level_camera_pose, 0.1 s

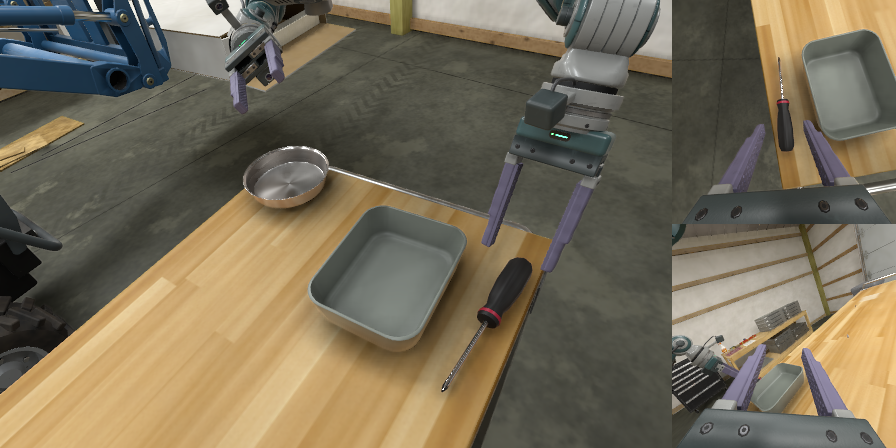R -131 220 492, 21 0 -98, -86 47 -18, 52. L 159 357 304, -28 90 -33, -76 0 65, 56. Camera 1395, -9 69 72, 99 14 0
R467555373521500402414547482052 L540589326472590467424500565056

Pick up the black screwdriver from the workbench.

R465563377495496400408538503052
